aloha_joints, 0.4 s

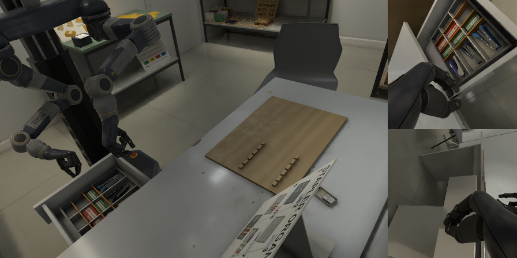R joints 72 -34 -8 115 50 -91 -153, 304 -226 688, 63 -15 -76, 32 95 7, 0, tips 15 41 124, 23 50 125, 7 50 125, -10 41 61, -22 40 55. L joints 1 90 -104 71 78 -59 -17, 532 -61 822, 32 43 -85, -14 90 40, 11, tips 15 -34 125, 23 -59 125, 6 -59 125, -10 -40 66, -22 -39 59. Torso joints 492. Base. Camera 1232 -329 1397, -61 50 -61, 72 68 -16
[0.014, 1.577, -1.816, 1.242, 1.364, -1.037, -0.290, 0.11, 0.015, -0.034, 0.125, 0.023, -0.059, 0.125, 0.006, -0.059, 0.125, -0.010, -0.040, 0.066, -0.022, -0.039, 0.059, 1.256, -0.599, -0.144, 2.008, 0.874, -1.583, -2.665, 0.00, 0.015, 0.041, 0.124, 0.023, 0.050, 0.125, 0.007, 0.050, 0.125, -0.010, 0.041, 0.061, -0.022, 0.040, 0.055, 0.492, 0.000, 0.000, 0.000]

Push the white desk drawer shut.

[0.014, 1.577, -1.816, 1.242, 1.364, -1.037, -0.290, 0.11, 0.015, -0.034, 0.125, 0.023, -0.060, 0.125, 0.006, -0.060, 0.125, -0.010, -0.040, 0.066, -0.021, -0.039, 0.059, 1.251, -0.586, -0.176, 2.003, 0.864, -1.561, -2.636, 0.00, 0.015, 0.043, 0.123, 0.024, 0.049, 0.125, 0.006, 0.049, 0.125, -0.010, 0.041, 0.062, -0.021, 0.040, 0.055, 0.492, 0.000, 0.000, 0.000]
